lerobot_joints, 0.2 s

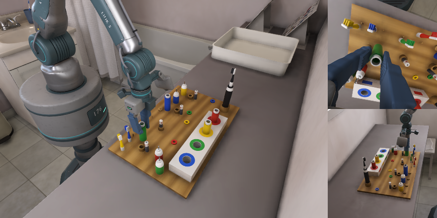R joints 17 25 123 1 31 0, 453 -130 96, 0 0 -100, 30 95 0, 26. Torso joints 189. Camera 666 -603 616, -21 73 -65, 96 28 0
{"j1.pos": 17.3, "j2.pos": 25.4, "j3.pos": 123.0, "j4.pos": 0.5, "j5.pos": 31.3, "j6.pos": -0.3, "grip.pos": 28, "t1.pos": 188.7}

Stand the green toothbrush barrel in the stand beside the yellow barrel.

{"j1.pos": 15.6, "j2.pos": 26.4, "j3.pos": 115.3, "j4.pos": 0.4, "j5.pos": 38.2, "j6.pos": 1.5, "grip.pos": 0, "t1.pos": 188.8}
